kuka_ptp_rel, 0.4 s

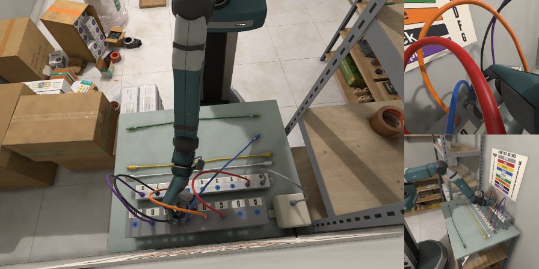R joints 8 70 77 -32 70, 828 -75 123, 72 46 -52, 55 -84 1, 0, tips 19 37 106, 20 54 108, 6 45 64. Torso joints 707. Base. Camera 884 -10 827, -44 -3 -90, -1 100 -3

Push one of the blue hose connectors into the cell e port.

PTP_REL {A1 -0.17, A2 -1.17, A3 0.98, A4 0.14, A5 0.06}
GRIP(9.0)
SET_thumb({thumb_x -1.7, thumb_y -12.3, thumb_z 3.9})
SET_index({index_x -2.2, index_y 15.2, index_z 4.0})
SET_middle({middle_x 0.0, middle_y -2.2, middle_z 7.9})
